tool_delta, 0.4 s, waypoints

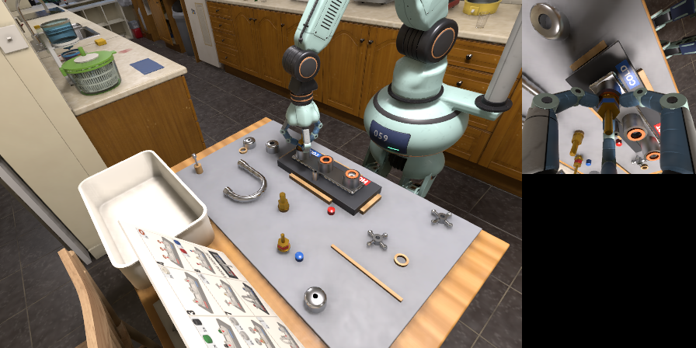R 68 521 703, 1 100 -1, 91 -1 -42, 31, tips 0 -24 132, 21 12 133, -20 11 132. Base. Camera 1472, -8 66 75, 99 12 0

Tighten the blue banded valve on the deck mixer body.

R500500501500500500491t500505500i496497500m504498500 B500500500
